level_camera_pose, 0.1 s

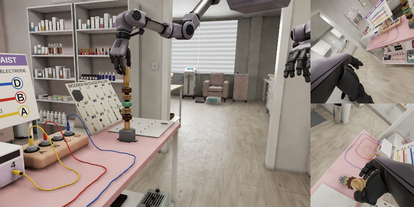R -137 35 1050, 14 93 35, -38 38 -85, 42, tips 15 18 124, 23 75 126, 5 75 126, -11 40 66, -27 37 59. L 493 43 769, -6 97 -24, 86 17 47, 96, tips 15 12 123, 26 -105 124, 5 -106 125, -16 -106 122, -40 -102 103. Base. Camera 1141, 0 18 98, 100 -1 0
R466509512514593535462538415042t500500500i500500500m500500500r500500500l500500500 L623511442494597476586517547096t500500500i500500500m500500500r500500500l500500500 B500500500

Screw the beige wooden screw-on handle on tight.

R466509512497592538507538408042l500501500
